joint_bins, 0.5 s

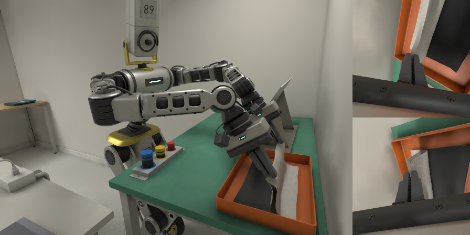R joints 83 35 -83 73 -115 62 -55, 660 -206 104, 56 6 -83, -82 -10 -56, 2. L joints 94 5 -103 63 -113 68 -17, 634 13 104, 55 6 -83, -82 -9 -56, 2. Torso joints 349. Base. Camera 757 -666 366, -61 75 -25, 79 61 -7

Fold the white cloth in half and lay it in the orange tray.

119 131 123 133 152 156 122 9 112 130 134 132 157 143 118 2 128 128 128 128
